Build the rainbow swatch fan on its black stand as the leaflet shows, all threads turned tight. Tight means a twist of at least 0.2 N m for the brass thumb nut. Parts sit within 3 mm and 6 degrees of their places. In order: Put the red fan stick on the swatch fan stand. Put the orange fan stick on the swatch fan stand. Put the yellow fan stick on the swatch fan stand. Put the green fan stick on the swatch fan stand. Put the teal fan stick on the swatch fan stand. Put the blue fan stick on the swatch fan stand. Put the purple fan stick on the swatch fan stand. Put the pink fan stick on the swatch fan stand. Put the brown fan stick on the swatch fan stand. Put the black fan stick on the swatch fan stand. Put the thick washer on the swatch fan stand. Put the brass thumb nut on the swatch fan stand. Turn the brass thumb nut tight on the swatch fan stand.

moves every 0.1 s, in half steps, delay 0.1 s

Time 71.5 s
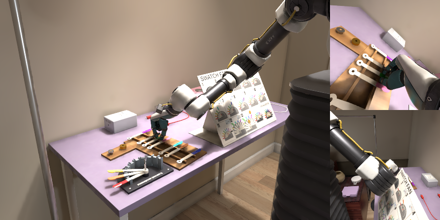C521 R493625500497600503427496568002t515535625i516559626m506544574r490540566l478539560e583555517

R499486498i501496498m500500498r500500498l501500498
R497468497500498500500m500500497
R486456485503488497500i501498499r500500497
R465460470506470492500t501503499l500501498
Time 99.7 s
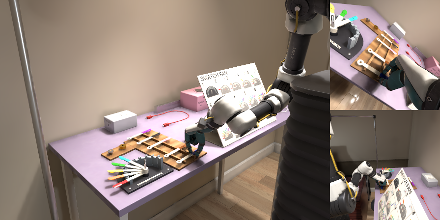C521 R525625468497600503427496569004t515533624i516560625m506544574r490540566l479539560e614575492

Ri500495500
Rt500504500i500497500
Rt501502499i501497499m500500499r500500499l500500499
Rm500500498r500500498l500500498
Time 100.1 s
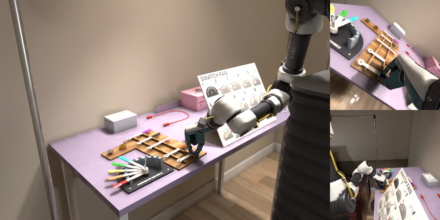C521 R525625468497600503427495569002t514534625i516559626m506544574r490540566l479539560e614575492

Rm500500497r500500497
Ri500498499l500501498
R499490498
R499470498500498500500
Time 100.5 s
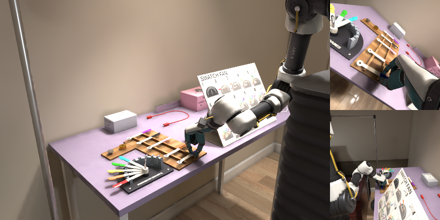C521 R525625468497600503428496569002t515534624i516558625m506544572r490540563l478540557e614575492

R488456495502484501500
R471454491502462501500
R451458486505442503500
R435460482505428503500
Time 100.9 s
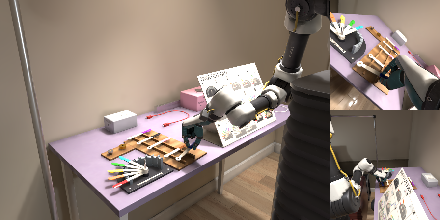C521 R522618467495600504417494556002t515534624i516558625m506544572r490540563l478540557e612573496

R418462479504422501500
R400462475501422498500
R385468473501422496500
R379474475500422494500
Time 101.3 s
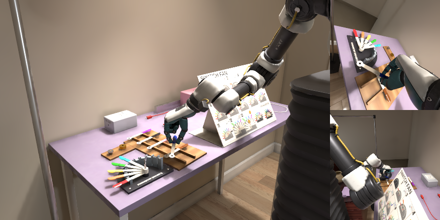C521 R502611463494600503400494500002t515534624i516558625m506544572r490540563l478540557e589559515

R386484483501426496500
R403492495497434497500
R428498503494448500500
R450500507494462502500
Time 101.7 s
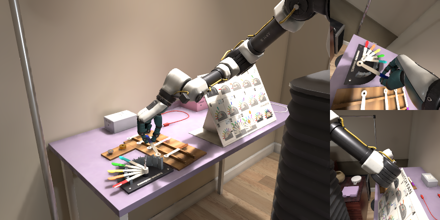C521 R483609461497600500410497457002t515534624i516558625m506544572r490540563l478540557e572550517

R471500506494478502500
R488500501496490501500
hold
hold
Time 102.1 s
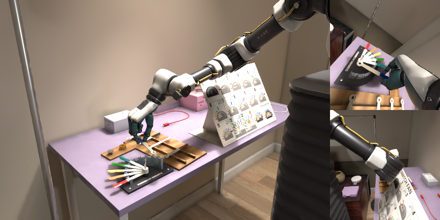C521 R479610462496600497415495448002t515534624i516558625m506544572r490540563l478540557e569548516

hold
hold
R502498499
R504498501
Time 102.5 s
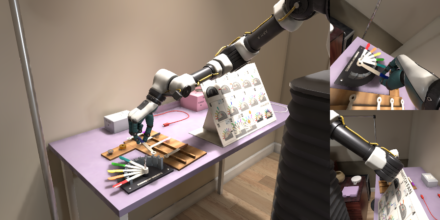C521 R479610462496600497415495448002t515534624i516558625m506544572r490540563l478540557e569548516

hold
R502498499
hold
hold
Rt499502500m500499499l501499500
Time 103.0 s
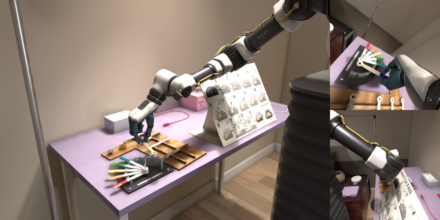C521 R479610462496600497415495448002t515534624i516558625m506544572r490540563l478540557e569548517

hold
hold
Rt500503499m500500499
Rt501503499
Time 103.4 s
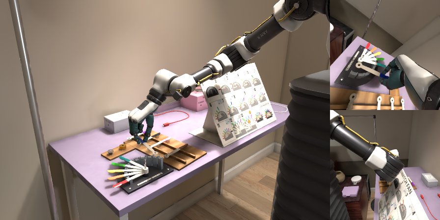C521 R479610462496600497415495448002t514534624i516558625m506543571r490540563l479539557e569548517

hold
hold
hold
hold
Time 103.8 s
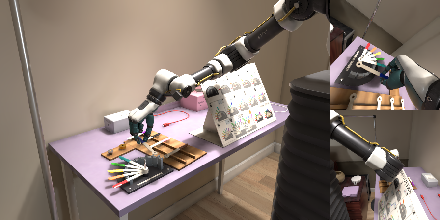C521 R479610462496600497415495448002t515534624i516558625m506544570r490540563l479539557e569548517

hold
R501496498
hold
hold
R501496498
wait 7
R488494485500504500500
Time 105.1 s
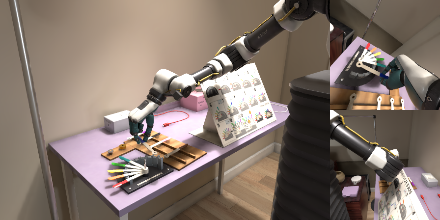C521 R479610462496600497415495448002t515534624i516558625m506544570r490540563l479539557e569548517

R476492471500508500500
R472494466500508500500
R475498469502506499500
R485502481
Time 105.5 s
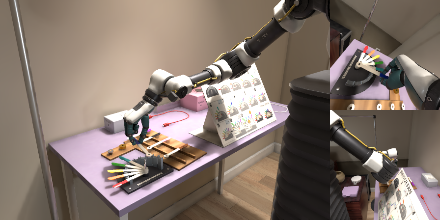C521 R475609457496600497413495451002t515534624i516558625m506544570r490540563l479539557e568554510

R493502489
R498504499
R499502498
R499502498
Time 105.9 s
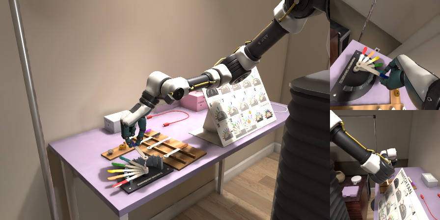C521 R473611456496600498412496452002t515534624i516558625m506544570r490540563l479539557e567558504

R499502498
R499502498
hold
R502500499
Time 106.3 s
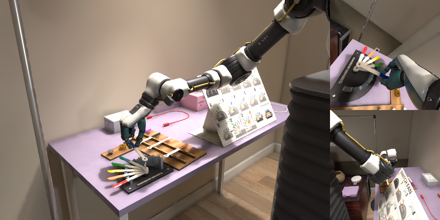C521 R472612456496600498412496452002t515534624i516558625m506544570r490540563l479539557e567558504

R500500500
R501502498
R501502496
R503502497
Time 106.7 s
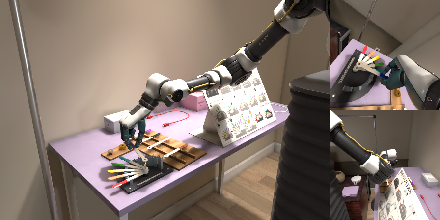C521 R472612455496600498412496452002t515534624i516558625m506544570r490540563l479539557e567559503

R506502498
R504506499
R501508498
R499504498
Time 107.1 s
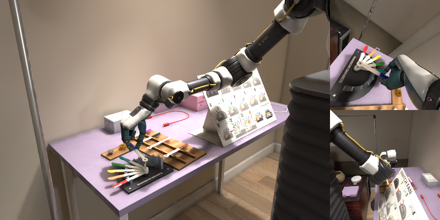C521 R473614456496600498412496452002t515534624i516558625m506544570r490540563l479539557e568559502

hold
hold
R501504498
R501514498
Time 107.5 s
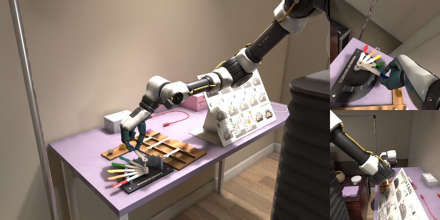C521 R472615456496600498412496452002t515534624i516558625m506544570r490540563l479539557e568560502

R501522498
R502522499
R502522499
R502520499
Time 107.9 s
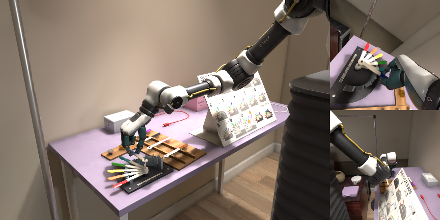C521 R472619456496600498412496452002t515534624i516558625m506544570r490540563l479539557e569562499

R502512499
R502504499
hold
hold
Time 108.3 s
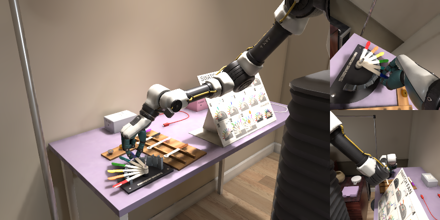C521 R472622456496600498412496452002t515534624i516558625m506544570r490540563l479539557e569563498

hold
hold
Rt500501500i500499500
Rt501500500i500499500
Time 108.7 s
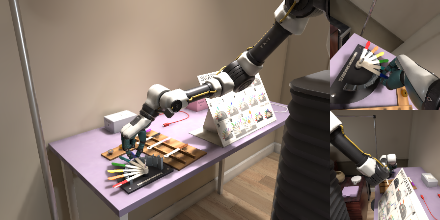C521 R472622456496600498412496452002t515534624i516559625m506544570r490540563l479539557e569563498

Rt500498500i500502500
Rt500497500i500503500
hold
Ri499503500m500500501
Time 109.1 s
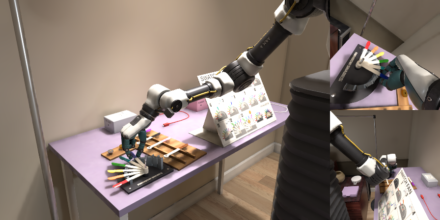C521 R472621456496600498412496452006t515532624i516561625m506544570r490540563l479539557e569563498

Rm500500502r500500502l500500501
Rl500500502
R501486498i500501500m500500502
R501468498m500500502r500500502
R500454506505508503500l500500501
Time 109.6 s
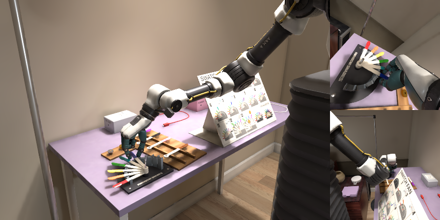C521 R472620456496600498412496452007t515531624i515563625m506544573r490540565l479539559e569562499

R497446519510522506500
R497454544514538507500
R503470572514552505500
R509490601515564500500
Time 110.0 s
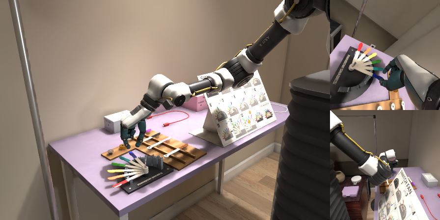C521 R472612462493600506405496468007t515531624i515563625m506544574r491540566l479539560e570559505

R514504621514572498500
R515512631514576496500
R515518633513576494500
R511518625513574494500
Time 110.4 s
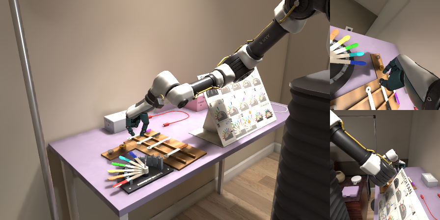C521 R474613486500599516401498516007t515531624i515563625m506544574r491540566l479539560e571555510

R510518613515572494500
R505516594515562496500
R504514576515552496500
R502514555511538495500
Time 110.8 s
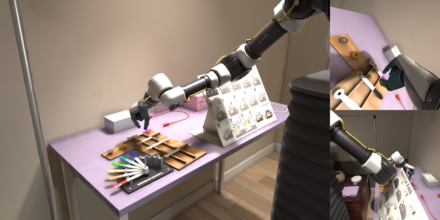C521 R476616508512597522418497557007t515531624i515563625m506544574r491540566l479539560e567557505

R503516532507524496500
R504516514
R503508503
R502500499502500499500
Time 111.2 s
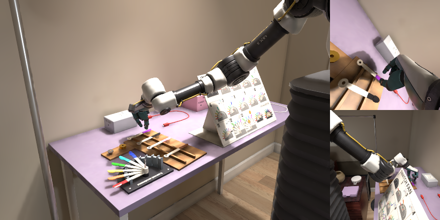C521 R476620514517596524427496568007t515531624i515563625m506544574r491540566l479539560e565558501

hold
hold
hold
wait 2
R503508497
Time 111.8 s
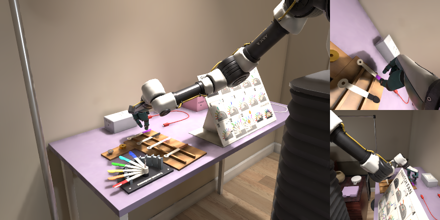C521 R476620514517595524427496568007t515531624i515563625m506544574r491540566l479539560e565559501

R506520498
R506524498
R502520499
R501512498
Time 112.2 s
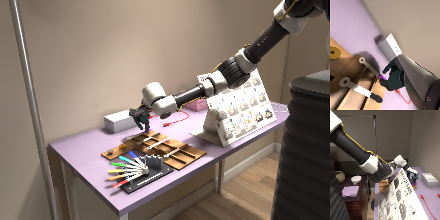C521 R476624514517595524427496568007t515531624i515563625m506544574r491540566l479539560e565560498

R501506498
hold
hold
hold
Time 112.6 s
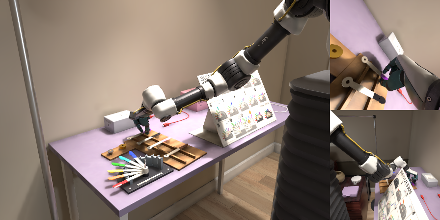C521 R476626514517595524427496568007t514531624i515563625m506544574r491540566l479539560e565561497

R502496499500502500500t501505500i501495500
Ri500495500
Ri500495500
Rt500505500i500495500
Rt500502499i500497499r500500499l500500499
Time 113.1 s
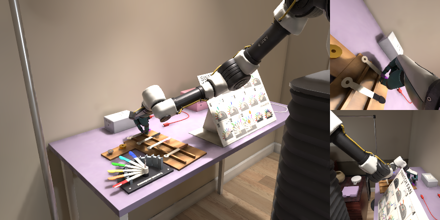C521 R476626514518595524428496569002t515534625i516559626m506544574r491540566l479539560e565561497

Rm500500498r500500498l500500498
R501486498t501502499r500500497
R502468493500498500500m500500497l500500498
R504460476500492500500
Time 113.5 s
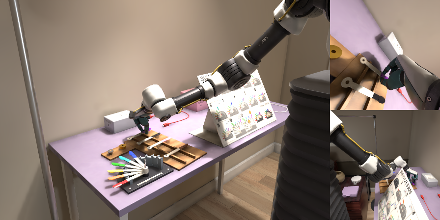C521 R476623514517596524428496569002t515534624i516558625m507544572r491540564l479539558e565560499

R511466449501486498500
R517474417501476498500
R522478390501464498500
R525476377499450498500
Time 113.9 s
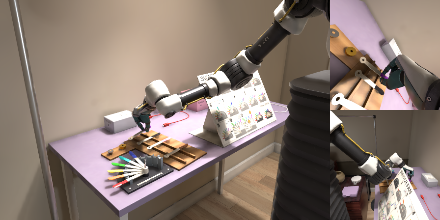C521 R479618500514595527418496557002t515534624i516558625m507544571r491540563l478539557e569562499

R526472375498438501500
R524468382498430501500
R526470387498428501500
R527476400498434501500
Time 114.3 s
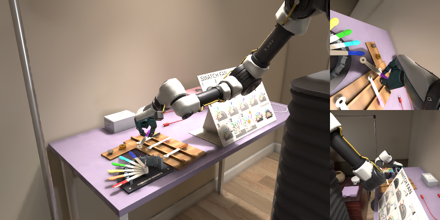C521 R483613477501595531401496515002t515534624i516558625m507544571r491540563l478539557e577567498

R525482415496442501500
R520488435498456501500
R515490455498470501500
R509494473498482501500
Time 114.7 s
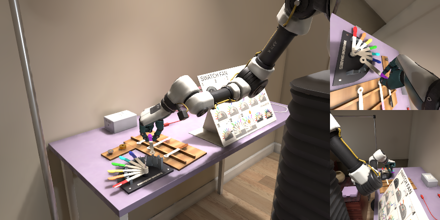C521 R487610463491595529401496484002t515534624i516558625m507544571r491540563l478539557e582569498

R505496486
hold
hold
hold
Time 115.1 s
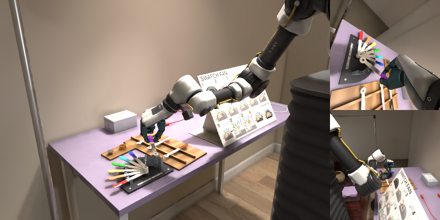C521 R488610462490596528402495480002t515534624i516558625m507544571r491540563l478539557e583569498

Rt499503499r499501499l501500500
hold
hold
Rt500502499
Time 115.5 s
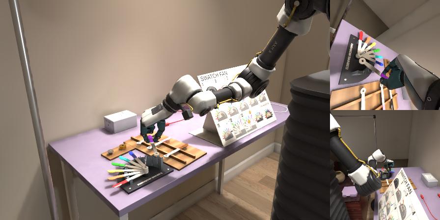C521 R487610462490596527402495480002t514535624i516559625m507544571r490541562l479539557e583569498

hold
Rt501502499
hold
hold
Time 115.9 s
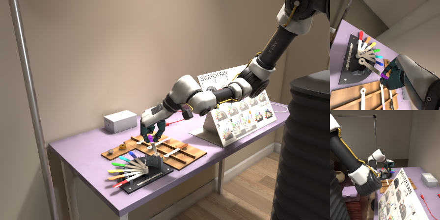C521 R487610462490596527402495480002t515534624i516559625m507544571r490541562l479539557e583569498

hold
R484496488500504500500
R470496479500508500500
R462496475500508500500
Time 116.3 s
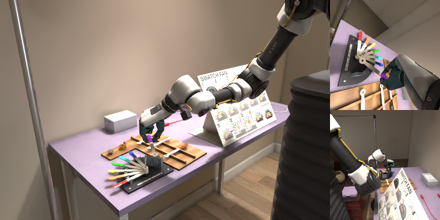C521 R485610460491596527402495483002t515534624i516559625m507544571r490541562l479539557e581570494

R470500479500506500500
R480502489
R491504496
R496502501
